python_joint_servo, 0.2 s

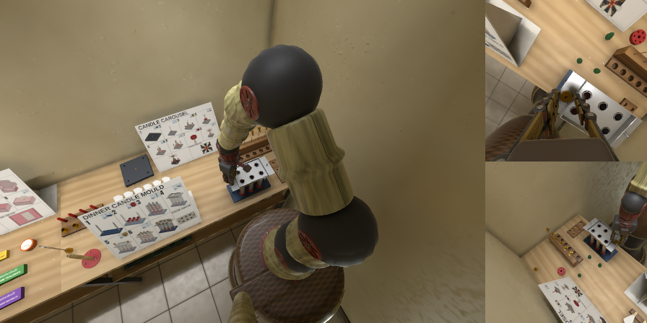R joints -6 0 43 114 0 22 -32, 415 40 1020, 1 0 -100, 61 -79 0, 34. Torso joints 375. Base. Camera 37 164 1849, 45 -22 -87, -43 -90 0
arm.servo_j([-0.100, -0.005, 0.757, 1.993, 0.003, 0.384, -0.556])
arm.gripper.move(0.034)
torso.move(0.375)
base.move(0.000, 0.000, 0.000)

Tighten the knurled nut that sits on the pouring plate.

arm.servo_j([-0.095, 0.000, 0.757, 1.988, 0.012, 0.387, -1.103])
